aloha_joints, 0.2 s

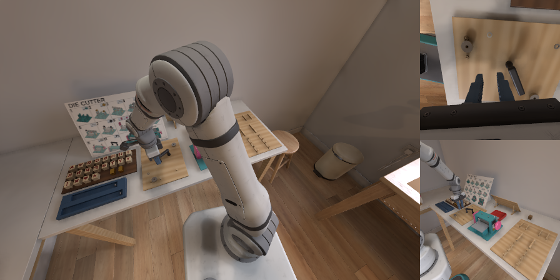R joints -41 22 113 0 45 113, 414 310 94, -1 -1 -100, 95 31 -1, 24. Torso joints 428. Base. Camera 0 135 657, 65 -13 -75, -19 -98 0
[-0.719, 0.386, 1.979, -0.001, 0.784, 1.971, 0.21, 0.428, 0.000, 0.000, 0.000]

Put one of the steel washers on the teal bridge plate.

[-0.804, 0.467, 1.920, 0.003, 0.754, 2.038, 0.21, 0.428, 0.000, 0.000, 0.000]
